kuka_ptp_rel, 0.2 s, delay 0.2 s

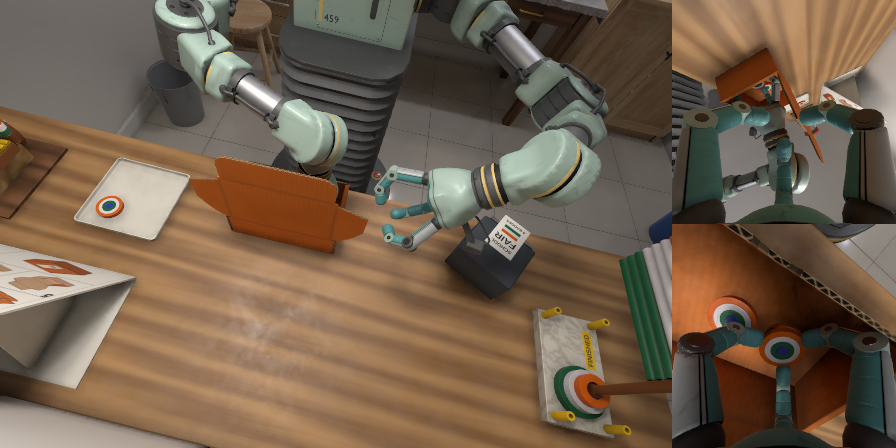R joints 92 6 -99 77 -116 99 129, 533 26 15, 0 -1 -100, -2 100 -1, 44, tips 0 -32 134, 26 14 133, -26 14 133. L joints 83 42 -65 77 -93 94 11, 591 161 177, 7 -72 -69, 100 10 0, 38, tips 0 27 132, 23 -13 133, -24 -13 133. Torso joints 256. Base. Camera 889 94 633, -50 -1 -87, -21 97 11

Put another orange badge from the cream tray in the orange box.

R: PTP_REL {A1 0.31, A2 0.10, A3 0.07, A4 0.07, A5 0.16, A6 0.23, A7 -0.17}
R: GRIP(47.2)
R: SET_thumb({thumb_x 0.0, thumb_y -3.6, thumb_z 3.3})
R: SET_index({index_x 5.3, index_y 2.6, index_z 1.3})
R: SET_middle({middle_x -5.8, middle_y 2.8, middle_z 1.7})
L: GRIP(37.9)
